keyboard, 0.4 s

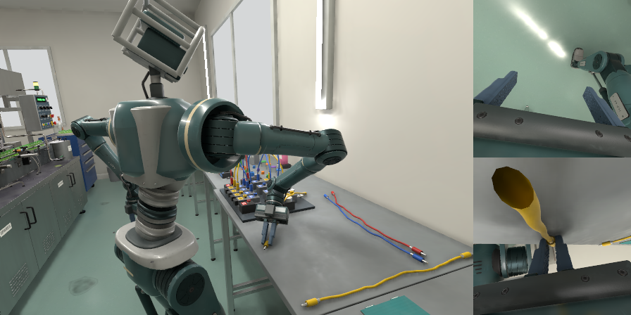R 74 467 766, -28 66 -70, 93 0 -37, 12. L -477 542 1070, 1 100 -1, 73 -2 -68, 110. Base. Camera 1332, -1 22 97, 100 6 0

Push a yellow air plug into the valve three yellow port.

R> d32 r67 w19 i5 e3 l2 x12
